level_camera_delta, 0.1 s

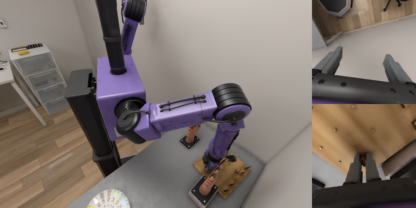R 293 788 361, 0 100 0, 3 0 -100, 14. L -103 218 1081, 0 100 0, -28 0 96, 94. Base. Camera 816, 1 66 75, 100 -1 0

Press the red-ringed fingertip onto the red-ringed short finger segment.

R497491502500499500486 L500500500 B500500500
